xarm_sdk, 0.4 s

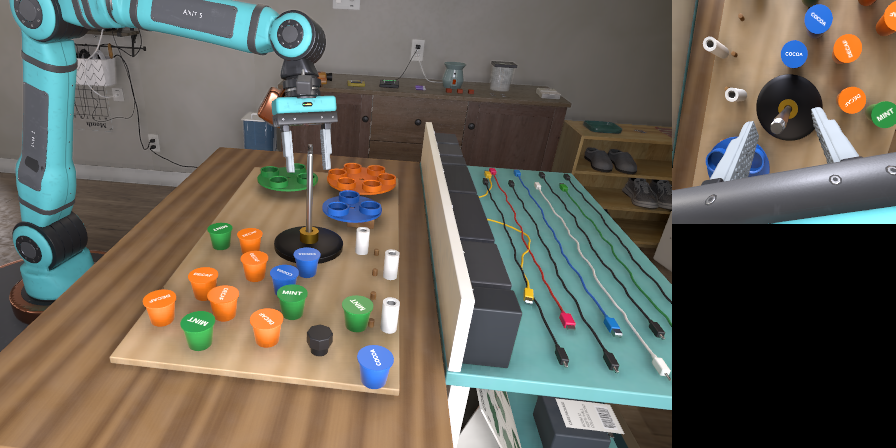R 769 -284 181, 12 -32 -94, -94 -34 0, 59. Camera 820 -1137 492, 0 89 -45, 100 2 4
arm.set_servo_cartesian([768.7, -284.0, 181.0, 179.9, -19.9, -69.9])
arm.set_gripper_position(453)

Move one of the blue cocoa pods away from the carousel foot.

arm.set_servo_cartesian([747.4, -343.7, 227.8, 180.2, -17.5, -67.4])
